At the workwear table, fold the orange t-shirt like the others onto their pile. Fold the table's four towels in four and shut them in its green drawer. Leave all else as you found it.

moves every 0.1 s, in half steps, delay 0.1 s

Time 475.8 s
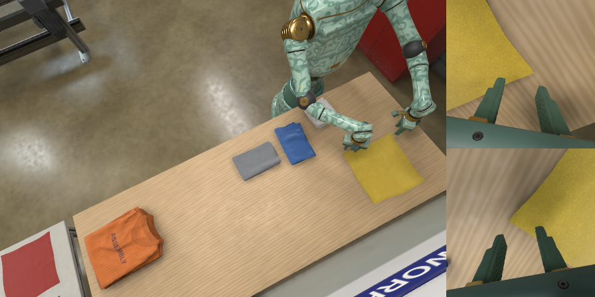C569 R642834366509600497594491467039e580773410 L706834391497600491536509593041e707765467

R499548498500514504500 L500550500
R500542500499508503500 L499542503502500499500
R500534500 L499534503
R501532502 L500530500
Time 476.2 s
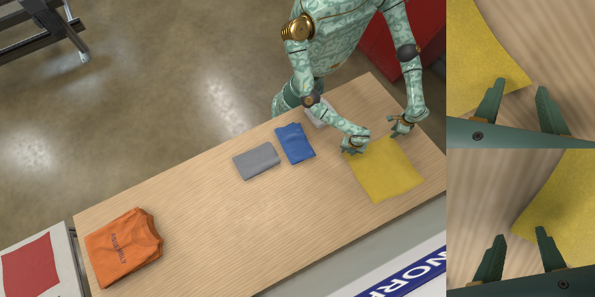C569 R642844366506600497591493459039e584774412 L706844391497600494537507593041e700766463

R500530500 L501528497
R500518500 L499516498
L500504500
L501502502499500498497
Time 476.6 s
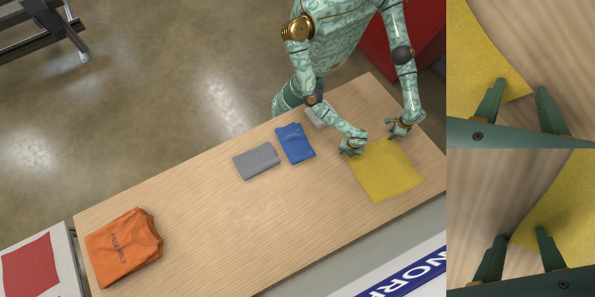C569 R642849366506600497591493459039e586774413 L706849391497600494537507593041e693764459

hold
hold
hold
hold
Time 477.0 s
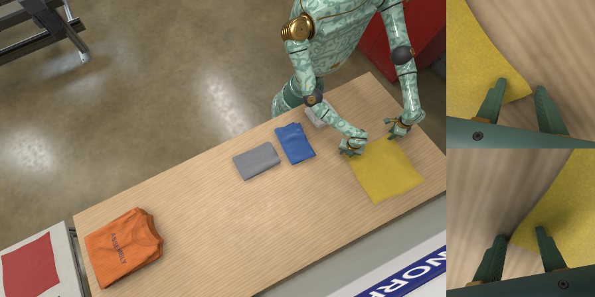C569 R642849366506600497591493459039e586774413 L706849391498600493537507593038e694764460

R500502500
L501502502500500500503
hold
L500500500
hold
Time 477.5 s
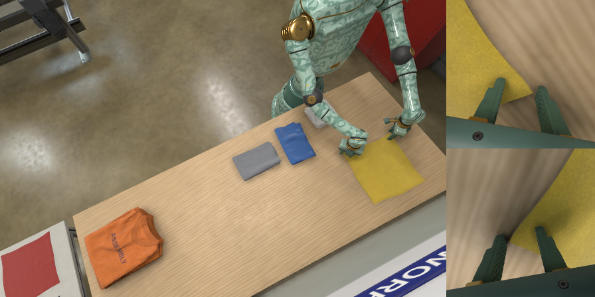C569 R642849366506600497591493459039e587774413 L706849391498600493537507593041e694764459

hold
hold
R501502502500502500495 L498500501500500500493
hold
hold
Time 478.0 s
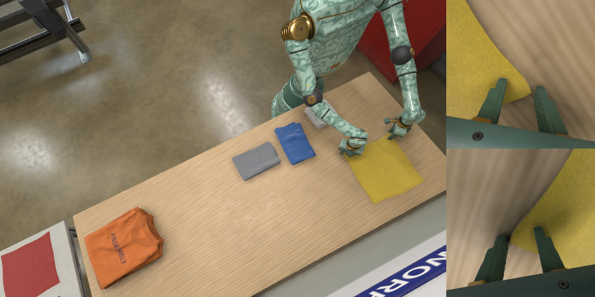C569 R642849366507600497591493459034e587774413 L706849391497600493537507593034e694764460

hold
R500500500500500500492 L500500500500500500492
hold
hold
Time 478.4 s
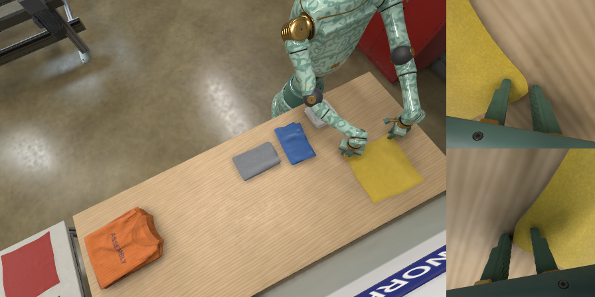C569 R643849366507600497591492459026e587774413 L705849391497600493537508593026e694764459

R497502499501500502500
R497502499501500502495 L503500501502500499495
R500502500
hold
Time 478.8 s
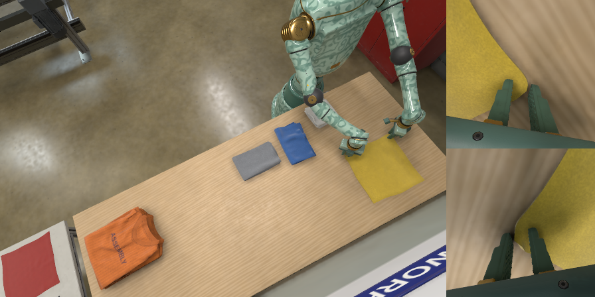C569 R643849366507600497591493459022e587774413 L706849391497600493537507593022e691762458

L500500500
hold
R497502499500500500494 L500500500500500500494
hold
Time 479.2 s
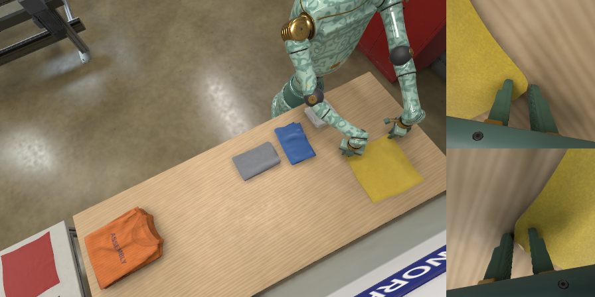C569 R643849366507600497591493459016e587774413 L706849391497600493537507593016e691762458

R498502501
hold
R497502499501500502494 L500502500502500499494
L498500501e496500497
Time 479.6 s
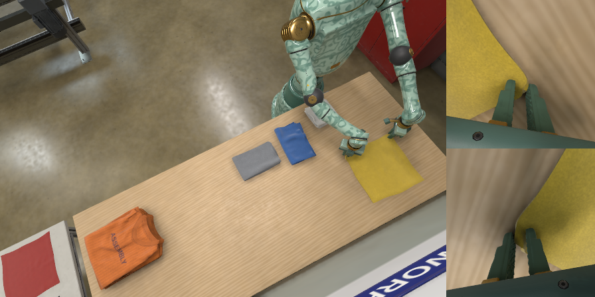C569 R643849365507600497591492459010e587774413 L706849391497600493537507593010e691762457

R497502499 Le495498498
hold
hold
hold
R498502501498500501497 L500500500500500500497
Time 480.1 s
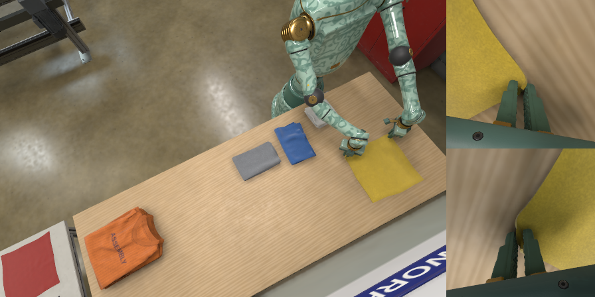C569 R643849365507600498591493459010e588774413 L705849391497600494537507593010e690762457

Le507504505
R498502501501500502503 L499502503
L499502503500500500503
Le501500502
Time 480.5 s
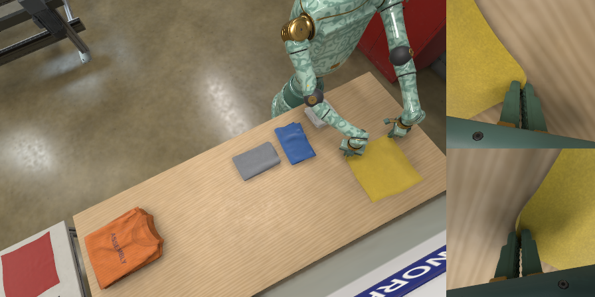C569 R643849365507600497591493459007e588774413 L705849391497600494537507593005e692763458

R500502500500500500497
hold
R498502501500500500504
R498502501500500500495 L501502502500500500495
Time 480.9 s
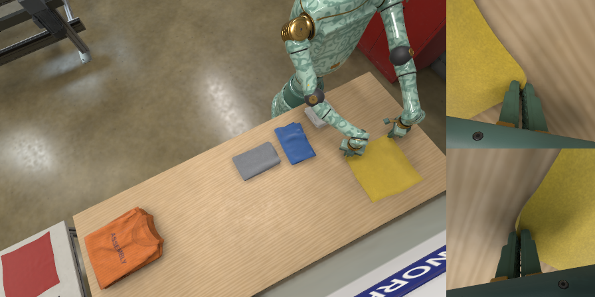C569 R643849365507600497591493459004e588774413 L705849391497600493537507593006e692762458

R500502500
hold
L504502503
hold
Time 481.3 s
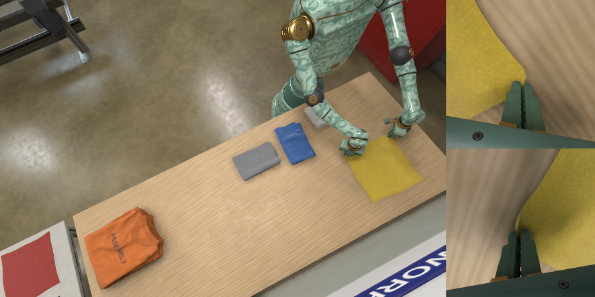C569 R643849365507600497591492459004e588774413 L705849390497600493537508593002e692763458

L502502504501500497500
hold
hold
R499490503498508501500 L499490503500492500500
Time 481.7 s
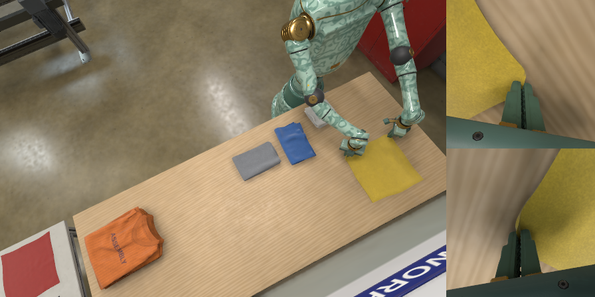C569 R643849365507600497591492459004e588774413 L705849391498600493537507593002e692763458

R500476504498514501500 L496476506498486501500
R500468504500514500500 L495468509498484501500
R501464506501516497500 L493464508498484501500
R498460505504522494500 L490460507499478507500
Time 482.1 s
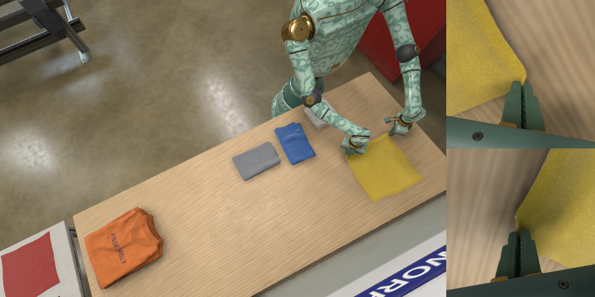C569 R644843366508600496586491450004e584775412 L704843391499600492526508596002e704767466

R498456505509526491500 L493456508501474515500
R501454506514530489500 L495452509502472519500
R502454508516530488500 L495454509502470519500
R501454506514530487500 L493454508502470519500
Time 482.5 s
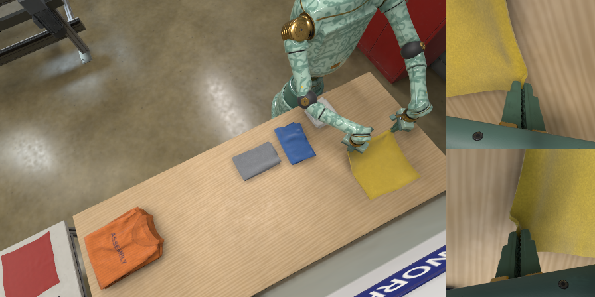C569 R644833367515599502573490432003e579775411 L703833393488599491505510599002e711767470

R498454505514530487500 L493454508501472520500
R498452510512526488500 L492452511499474516500e535490523
R495450513506518488500 L492450515495478513500
R494450516504514489500 L491448518494480512500
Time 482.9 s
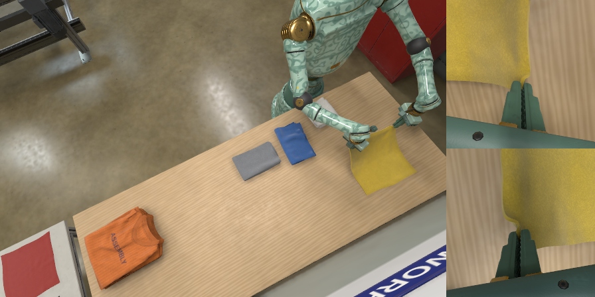C569 R643823369525597505558489419003e572775410 L701822395479597486484511598002e719765475

R494450516506514488500 L492448520494480512500
R494448514506514488500 L492448520494480512500
R494448516503514488500 L491450518494480512500
R494448516503514488500 L491448518494480512500
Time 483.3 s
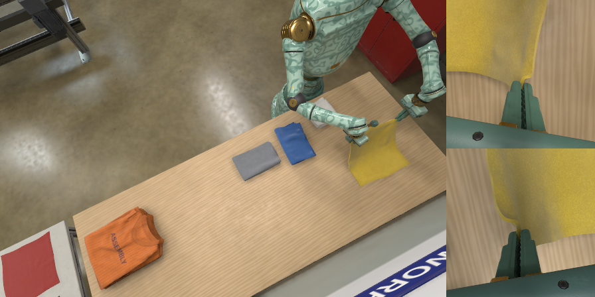C569 R642811372534594505548487413003e565775410 L700811399474594478469513594002e726764482

R494448514504512489500 L491448518494480512500
R492446515503508492500 L490446520495486507500
R491442518500502496500e482488491 L491442522496494502500
R492438520497500499500 L489438523497498499500
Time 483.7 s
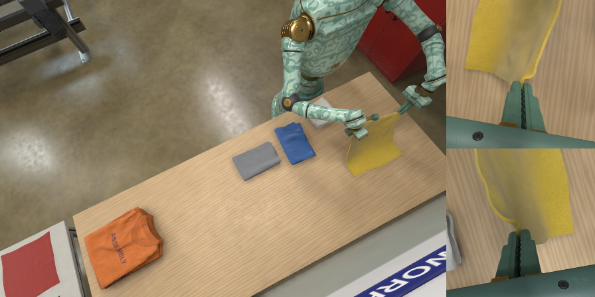C569 R640800375540592504542485410003e559773408 L698799403472592472458515590002e732761488

R493436521497498499500 L488438521497498499500
R492438520497498499500 L489438523
R492438520497498499500 L489438523497498499500
R490442520 L488442521
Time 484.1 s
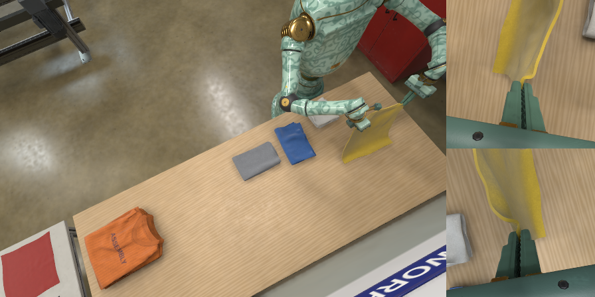C569 R638786380540592502543483411003e556767404 L695786408474591469457518589002e736755490

R490444520 L488446521
R490448520 L490448520
R490450520e492472488 L492450520
R494464514 L494466514
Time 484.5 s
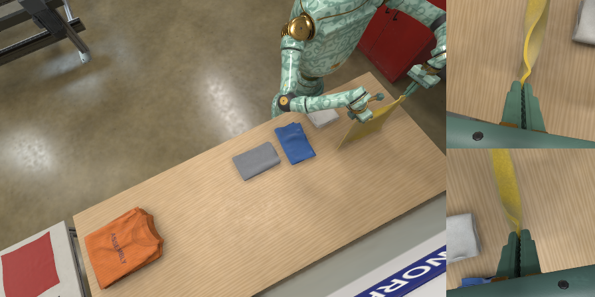C569 R636775384540592502543483411003e554760401 L693774412474591469457518588002e739748491

L496486506
hold
hold
R498498501499502498500
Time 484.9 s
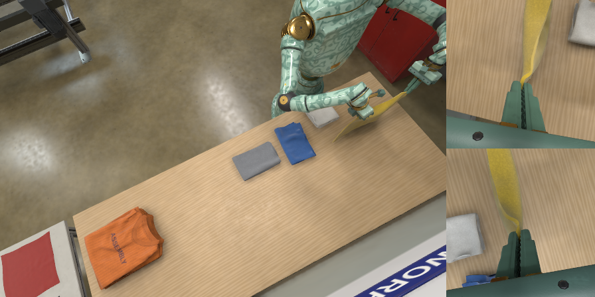C569 R636773385540592502543483411003e554759401 L693773413474591469457518589002e739747490

hold
hold
hold
hold
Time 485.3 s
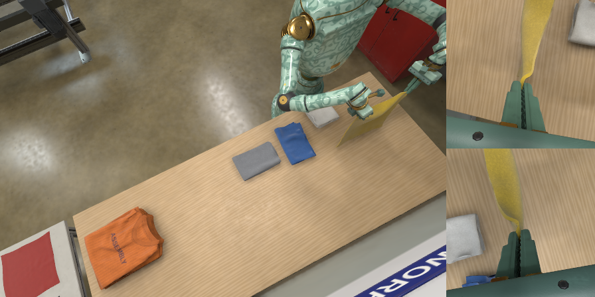C569 R636773385541591502543483411003e553759401 L693773413474591469457518589002e739747490

hold
hold
hold
hold
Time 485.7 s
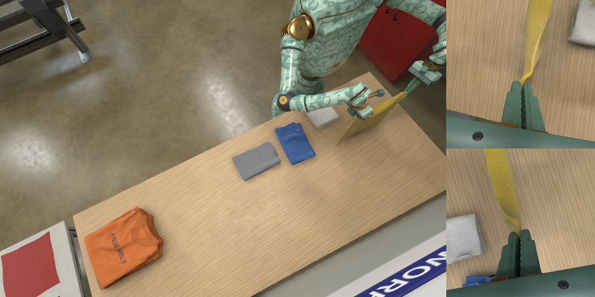C569 R636773385541591502543483411003e553759401 L693773413474591469457518589002e739747490

hold
hold
hold
hold
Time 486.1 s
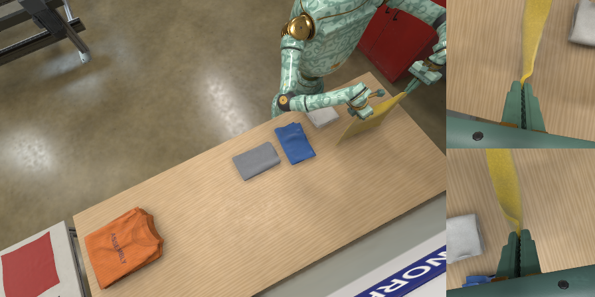C569 R636773385541591502543483411003e553759401 L693773413474591469457518589002e739747490

hold
hold
hold
hold
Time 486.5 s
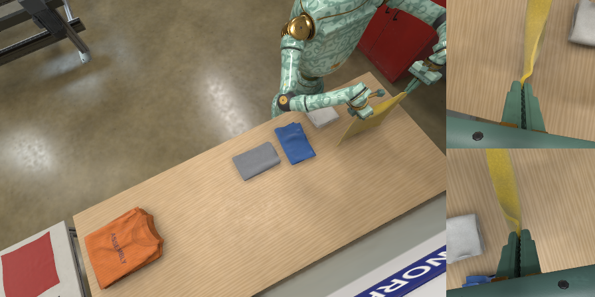C569 R636773385541591502543483411003e553759401 L693773413474591469457518589002e739747490

hold
hold
hold
hold
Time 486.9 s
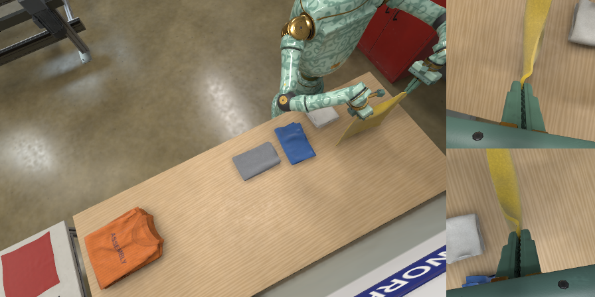C569 R636773385541591502543483411003e553759401 L693773413474591469457518589002e739747490

hold
hold
hold
hold
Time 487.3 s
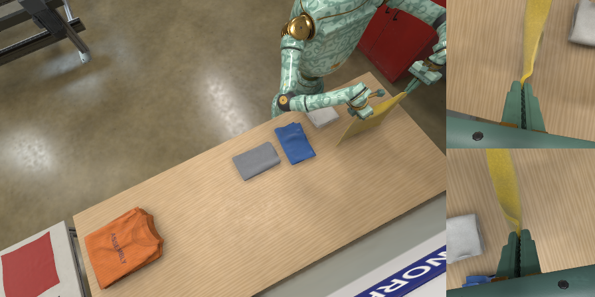C569 R636773385541591502543483411003e553759401 L693773413474591469457518589002e739747490

hold
hold
hold
hold
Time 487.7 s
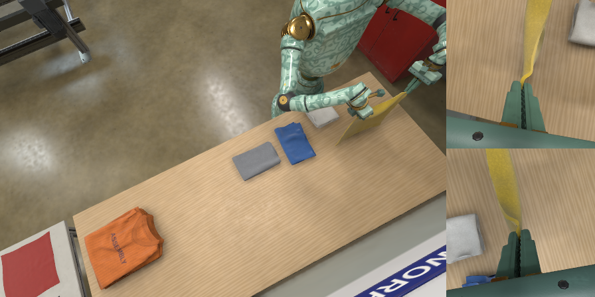C569 R636773385541591502543483411003e553759401 L693773413474591469457518589002e739747490

hold
hold
hold
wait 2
B498502500
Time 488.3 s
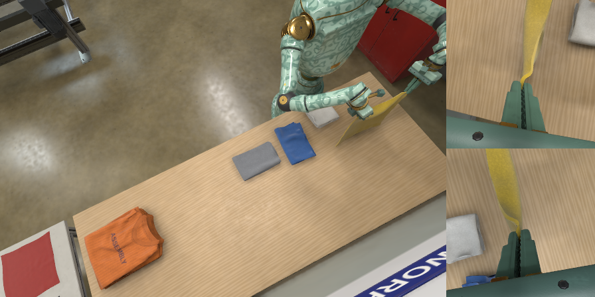C569 R636773385541591502543483411003e553759401 L693773413474591469457518589002e739747490

B493508500
B487515499
B480521499
B475526499
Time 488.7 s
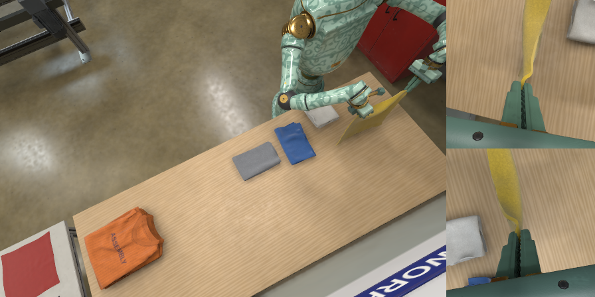C569 R638773390541591502542483411003e556759408 L695773418474591469457517589002e742747498

B472531499
B469534499
B468535499
B469534499
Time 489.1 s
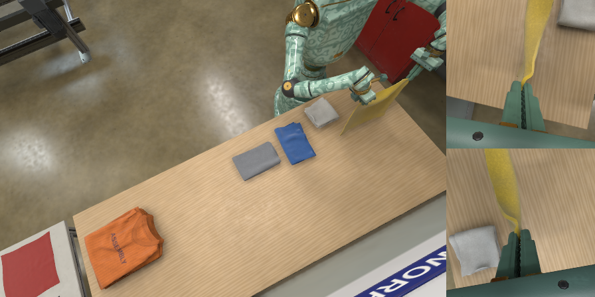C569 R644773408541591502542483411003e563759426 L701773436474591469457518589002e749747515

B470532499
B473529499
B479523499
B484517499
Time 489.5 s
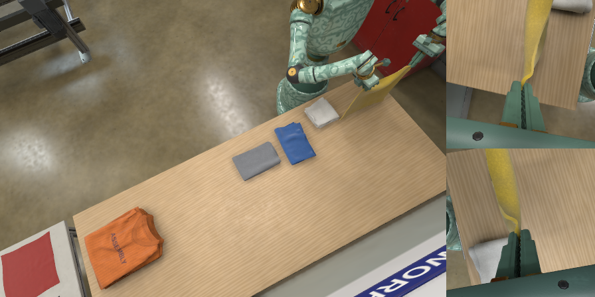C569 R650773425541591501542482411003e568759442 L708773453473591469458518589002e755747531

B490511499
hold
hold
hold
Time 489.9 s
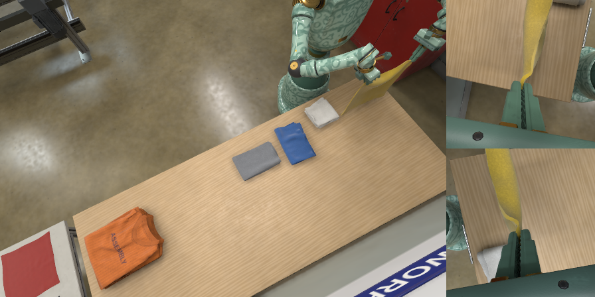C569 R652773430541591501542483411003e569759446 L709773457473591469458518589002e757747534

R500500500
hold
hold
hold
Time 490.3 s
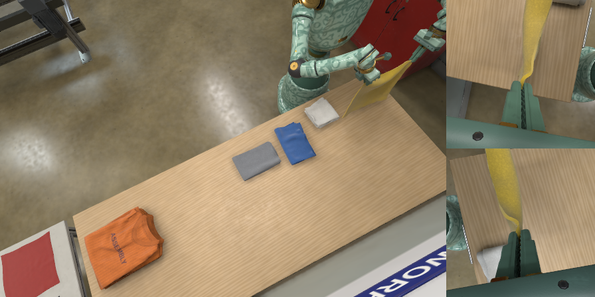C569 R652773429541591501542483411003e570759446 L709773457473591469458518589002e757747534

hold
R493498519503500501500 L494500520503500501500
R489500537505500502500 L490500538506498504500
R486498545506500504500 L487500546506498504500
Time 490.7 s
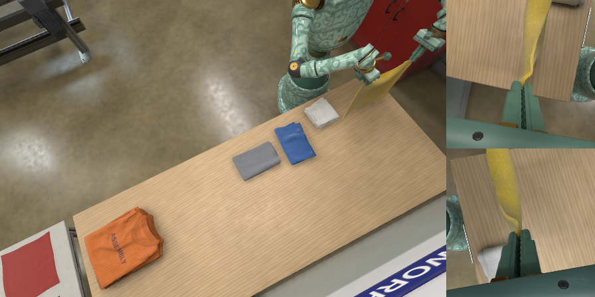C569 R651773431540592502542484411003e568759446 L708773459473592470458516589002e758746536

R487500546508498503500 L486500545508500503500
R488500544508498503500 L488500544509500505500
R487500542509500505500 L488500544509500505500
R482500544509500505500 L484502545509500505500
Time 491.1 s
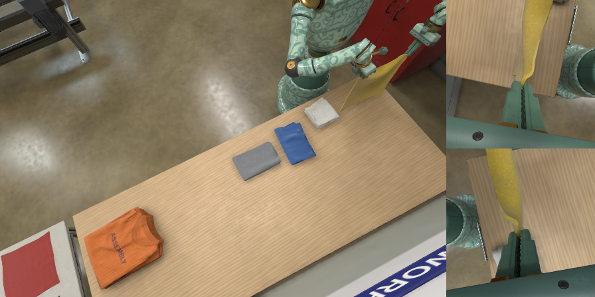C569 R648773441538592508543490410003e564757446 L706773469471592475457510590002e760745541

R479504548509500505500e484500503 L479504548510500506500
R476506547512500506500e485502505 L476504547512500506500
R479506544512500506500 L479504544511500504500
R486502527 L487502528508500503500
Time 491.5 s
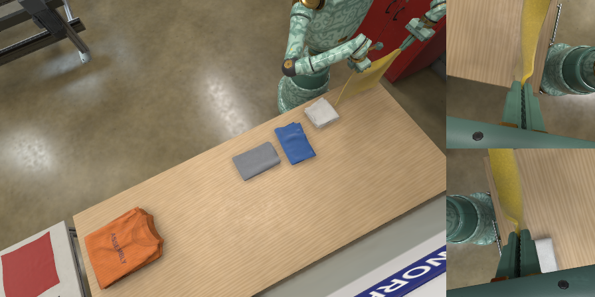C569 R644774451535593514543497410003e560757447 L701774479467593482457503590002e762744544

hold
hold
R500500500
hold
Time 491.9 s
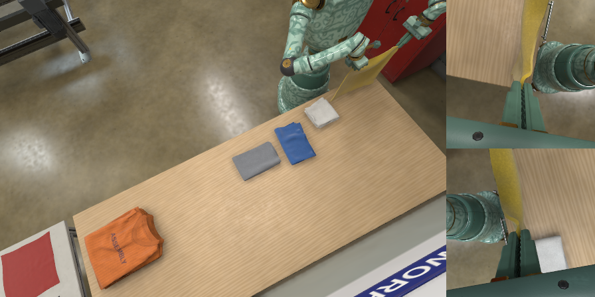C569 R643774453534593516543499410003e560756447 L700774481466593484457500590002e762744545

hold
R501498502503500501500
hold
R500500500500500500500
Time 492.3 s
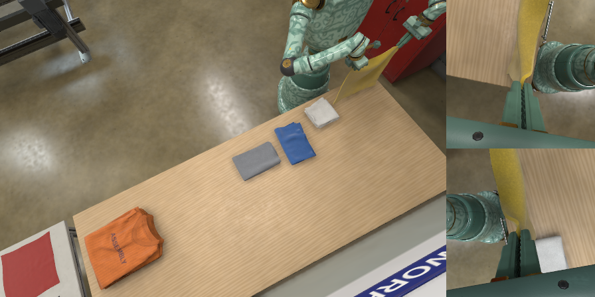C569 R643774453534593517544500410003e560756447 L700774481466593484457500590002e762744545

hold
hold
hold
hold
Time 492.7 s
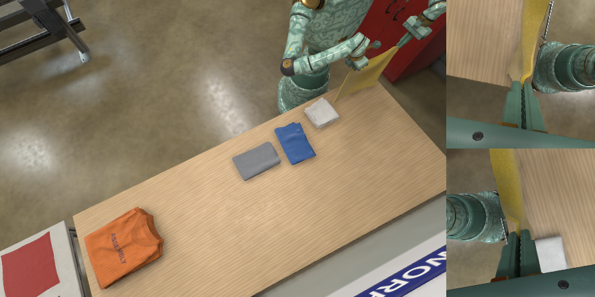C569 R643774453534593516544500410003e560756447 L700774481466593484457500590002e762744545

hold
hold
hold
hold
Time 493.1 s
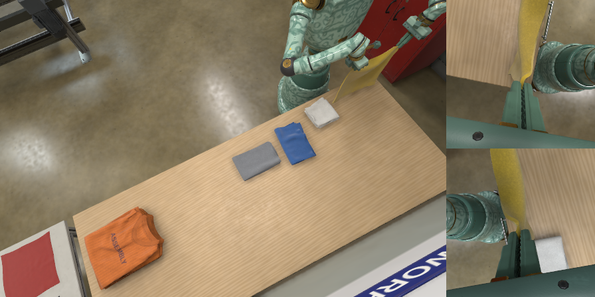C569 R643774453534593516544500410003e560756447 L700774481466593484457500590002e762744545

hold
hold
hold
hold
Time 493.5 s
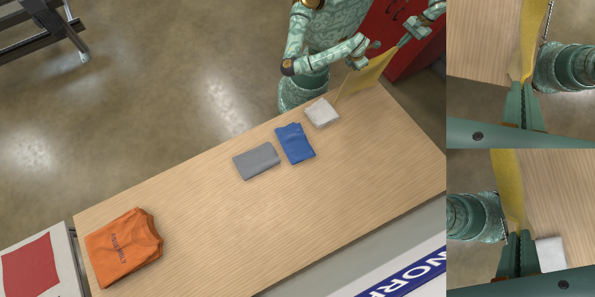C569 R643774453534593516544500410003e560756447 L700774481466593484457500590002e762744545

hold
hold
hold
hold
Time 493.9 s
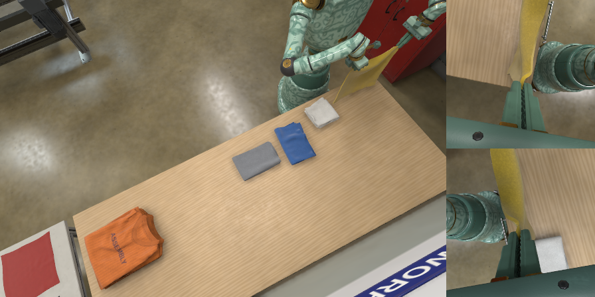C569 R643774453534593516544500410003e560756447 L700774481466593484457500590002e762744545

hold
hold
hold
hold
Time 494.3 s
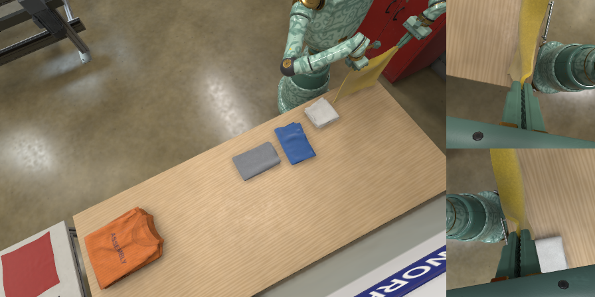C569 R643774453534593516544500410003e560756447 L700774481466593484457500590002e762744545

hold
hold
hold
hold
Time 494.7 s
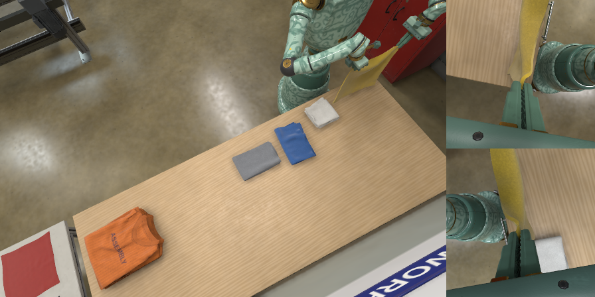C569 R643774453534593516544500410003e560756447 L700774481466593484457500590002e762744545

hold
hold
R507514483 L507514483
R515528466 L515528466
R518530463 L518530463
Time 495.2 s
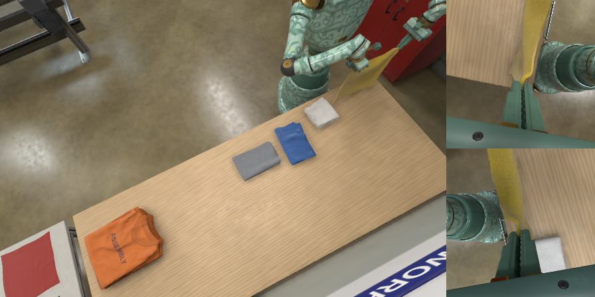C569 R644778450534593517544500410003e561758447 L702777478466593484457500590002e761746543

R517524467 L517524467
R515520471 L515522471
R513522472 L515522471
R515528466497500499500 L517526465497498499500
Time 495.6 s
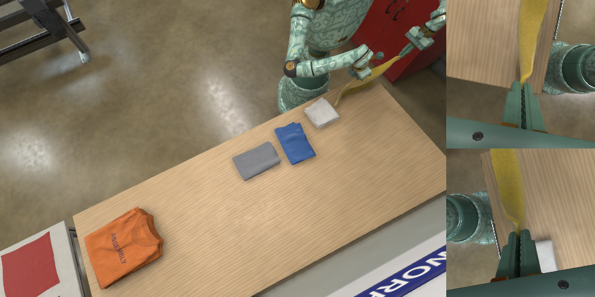C569 R648783443534593517544500410003e565762448 L705783470466593484457500590002e759749540

R518532460e525528510 L518530460
R520532459495502498500 L518532460495500498500
R519532462495502498500 L519532462494500496500e482528486
R517530465495500498500 L517530467
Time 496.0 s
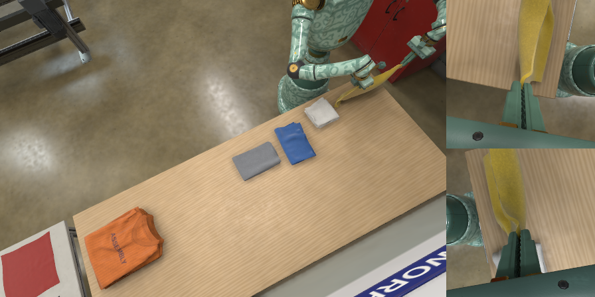C569 R652790434535593515544498410003e571767450 L710790462467593482457503590002e756754537

R514526469 L515526471496498497500
R514524473495502498500 L513526472
R512526474 L514526473496500500500
R512526474 L514526473495500498500
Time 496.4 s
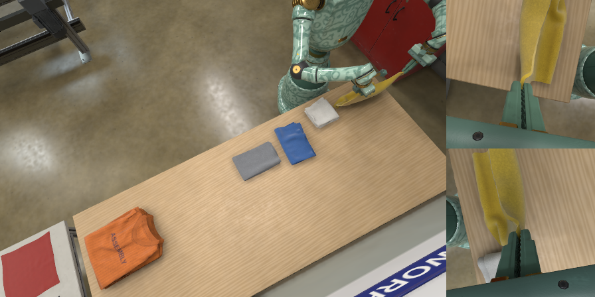C569 R655796427536593512544495410003e575770451 L713796455468593480457505590002e753758534

R514526473496500497500 L514526473
R513530472495500498500 L513530472496500497500
R513536472495500498500 L515536471496500497500
R515538471495500498500 L515538471495500498500
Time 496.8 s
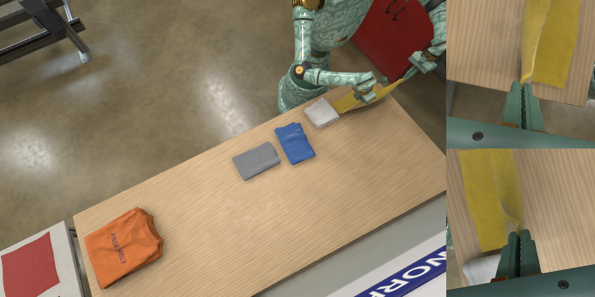C569 R658803421537593510544493411003e579772453 L716803449469593478457508590002e749761531

R513536472495502498500e524518513 L514536473495498498500
R507522483 L507520483
L502506495
R500498500497500499500
